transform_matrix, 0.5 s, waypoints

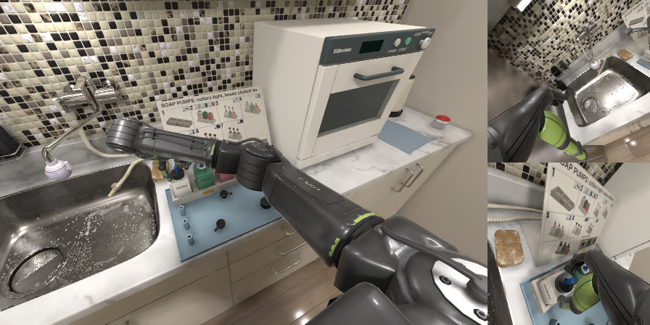R 593 -59 976, -1 0 -100, 52 -85 0, 51, tips 13 14 124, 25 79 125, 7 80 126, -10 42 57, -21 40 53. L 363 422 1268, 0 0 -100, -100 0 0, 96, tips 15 12 123, 21 -106 124, 4 -106 125, -13 -107 122, -28 -104 102. Base. Head -28 41. Camera 97 -37 1405, 66 -36 -66, -47 -88 0
right matrix: 0.852 0.523 -0.005 0.593 0.523 -0.852 0.002 -0.059 -0.003 -0.005 -1.000 0.976; gripper: 0.051; thumb: 0.013 0.014 0.124; index: 0.025 0.079 0.125; middle: 0.007 0.080 0.126; ring: -0.010 0.042 0.057; little: -0.021 0.040 0.053
left matrix: 0.000 -1.000 -0.001 0.363 -1.000 0.000 -0.002 0.422 0.002 0.001 -1.000 1.268; gripper: 0.096; thumb: 0.015 0.012 0.123; index: 0.021 -0.106 0.124; middle: 0.004 -0.106 0.125; ring: -0.013 -0.107 0.122; little: -0.028 -0.104 0.102
base: 0.000 0.000 0.000
head: -0.489 0.717

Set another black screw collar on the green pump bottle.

right matrix: 0.853 0.523 -0.005 0.591 0.523 -0.853 0.002 -0.062 -0.003 -0.004 -1.000 1.001; gripper: 0.050; thumb: 0.015 0.014 0.124; index: 0.024 0.080 0.125; middle: 0.007 0.079 0.126; ring: -0.010 0.041 0.066; little: -0.021 0.039 0.058
left matrix: -0.001 -1.000 -0.002 0.363 -1.000 0.001 -0.003 0.422 0.003 0.002 -1.000 1.268
base: 0.000 0.000 0.001
head: -0.482 0.714
